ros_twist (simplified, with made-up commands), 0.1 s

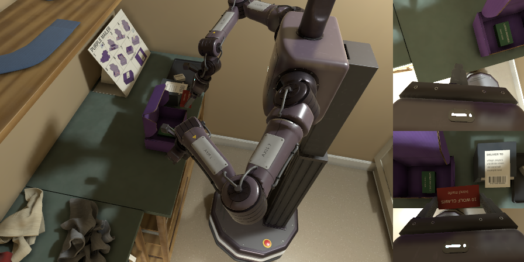R 446 -140 932, 44 3 -90, 8 -100 0, 99. L 437 206 925, 39 -15 -91, -35 -94 0, 0. Base. Camera 247 834 1823, 10 -65 -75, -98 -20 4

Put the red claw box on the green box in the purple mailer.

right_twist: {linear: {x: 0.068, y: 0.266, z: -0.056}, angular: {x: -0.02, y: 0.07, z: -0.17}}
right_gripper: {position: 0.091}
left_twist: {linear: {x: 0.000, y: 0.000, z: 0.000}, angular: {x: 0.00, y: 0.00, z: 0.00}}
left_gripper: {position: 0.000}
cmd_vel: {linear: {x: 0.000, y: 0.000}, angular: {z: 0.00}}
